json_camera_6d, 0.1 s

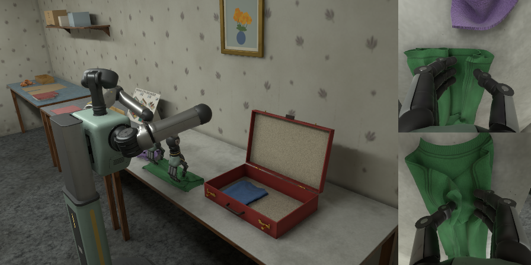R -109 253 1868, 14 90 42, -75 38 -55, 34, tips 0 -27 145, 23 25 147, 0 25 147, -23 25 147. L -265 176 2095, 19 87 46, 74 -43 51, 32, tips 0 26 145, 23 -23 147, 0 -24 146, -23 -24 147. Base. Camera 949, -6 -93 -36
{"right": {"position": [-0.109, 0.253, 1.868], "rotation": [0.649, 0.238, -0.723, -0.747, 0.377, -0.547], "gripper": 0.034, "thumb": [0.000, -0.027, 0.145], "index": [0.023, 0.025, 0.147], "middle": [0.000, 0.025, 0.147], "ring": [-0.023, 0.025, 0.147]}, "left": {"position": [-0.265, 0.176, 2.095], "rotation": [-0.643, -0.244, 0.725, 0.743, -0.428, 0.515], "gripper": 0.032, "thumb": [0.000, 0.026, 0.145], "index": [0.023, -0.023, 0.147], "middle": [0.000, -0.024, 0.146], "ring": [-0.023, -0.024, 0.147]}, "base": [0.000, 0.000, 0.000]}

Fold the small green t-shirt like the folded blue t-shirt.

{"right": {"position": [-0.111, 0.253, 1.867], "rotation": [0.649, 0.233, -0.724, -0.750, 0.358, -0.556], "gripper": 0.034, "thumb": [0.000, -0.026, 0.145], "index": [0.023, 0.026, 0.147], "middle": [0.000, 0.025, 0.147], "ring": [-0.023, 0.025, 0.147]}, "left": {"position": [-0.265, 0.177, 2.094], "rotation": [-0.643, -0.241, 0.727, 0.747, -0.407, 0.526], "gripper": 0.032, "thumb": [0.000, 0.026, 0.145], "index": [0.023, -0.023, 0.147], "middle": [0.000, -0.024, 0.147], "ring": [-0.023, -0.024, 0.147]}, "base": [0.000, 0.000, 0.000]}
